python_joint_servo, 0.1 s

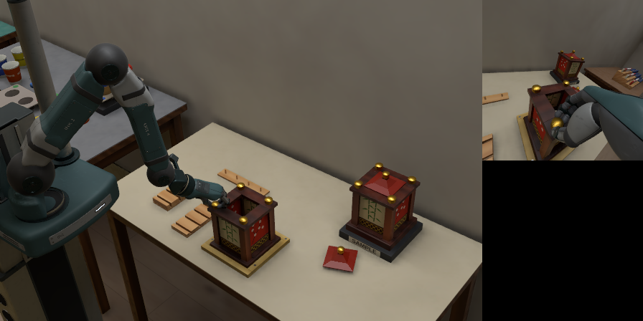R joints -57 38 135 -36 35, 284 408 189, -19 35 -92, 87 49 1, 16, tips 14 32 124, 25 63 125, 6 63 125. Torso joints 753. Base. Camera 1258 -616 1361, -52 62 -59, 80 60 -7
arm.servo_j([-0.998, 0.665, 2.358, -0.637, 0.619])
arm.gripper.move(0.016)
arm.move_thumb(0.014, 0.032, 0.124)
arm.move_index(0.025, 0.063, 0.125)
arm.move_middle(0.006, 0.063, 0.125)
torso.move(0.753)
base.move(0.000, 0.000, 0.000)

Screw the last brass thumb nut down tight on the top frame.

arm.servo_j([-0.999, 0.663, 2.355, -0.623, 0.620])
arm.gripper.move(0.020)
arm.move_thumb(0.014, 0.029, 0.124)
arm.move_index(0.025, 0.066, 0.125)
arm.move_middle(0.006, 0.066, 0.125)
